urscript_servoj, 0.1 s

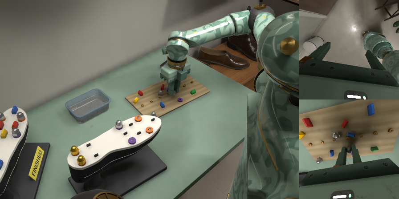R joints 87 89 -93 116 -123 89 39, 381 -448 42, 1 1 -100, -61 -79 -1, 18. L joints 126 13 70 109 24 116 14, 202 579 301, 0 0 -100, 0 -100 0, 110. Torso joints 259. Base. Camera 273 466 787, 16 -74 -66, -97 -23 2
servoj([1.5224, 1.5567, -1.6212, 2.0235, -2.1554, 1.5502, 0.6797]) # right
rq_move(214) # right
servoj([2.2003, 0.2207, 1.2166, 1.9068, 0.4105, 2.0246, 0.2429]) # left
rq_move(0) # left
set_torso([0.259])
set_base([0.000, 0.000, 0.0000])

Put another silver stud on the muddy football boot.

servoj([1.5718, 1.5300, -1.5540, 2.1034, -2.1786, 1.6975, 0.6155]) # right
rq_move(254) # right
set_base([0.000, 0.000, -0.0001])
